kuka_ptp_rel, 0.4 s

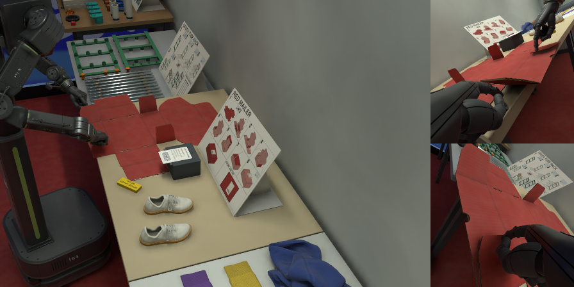R joints -55 12 18 116 63 -41 -66, 167 -282 18, 2 1 -100, 87 50 3, 0, tips 28 66 79, 24 93 101, 5 34 54, -8 32 49, -19 31 46. L joints -7 42 -60 106 43 -13 -11, 220 31 9, -8 -38 -92, -60 75 -26, 0, tips 28 -66 80, 24 -92 102, 4 -34 54, -8 -32 49, -18 -31 46. Torso joints 872. Base. Camera -369 -1810 1241, 47 64 -60, 82 -57 4

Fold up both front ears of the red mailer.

R: PTP_REL {A1 0.04, A2 -0.02, A3 0.00, A4 0.01, A5 -0.08, A6 -0.05, A7 0.07}
R: SET_index({index_x 0.8, index_y -1.4, index_z 1.0})
L: PTP_REL {A1 -10.53, A2 -18.45, A3 7.74, A4 10.66, A5 -29.87, A6 -29.23, A7 4.74}
